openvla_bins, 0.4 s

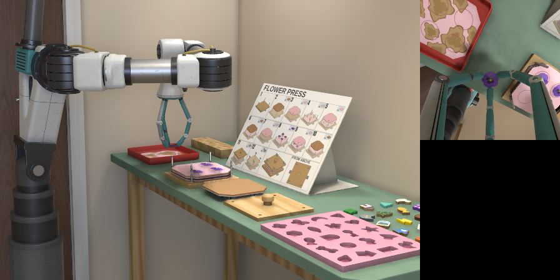R -125 9 2200, 0 98 20, 48 17 -86, 33, tips 0 -22 199, 20 12 199, -21 12 199. Base. Camera 518, 0 -98 -19

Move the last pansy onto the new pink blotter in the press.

157 140 65 128 130 128 45 128 128 128 128 128 128 128 128 128 128 128 128
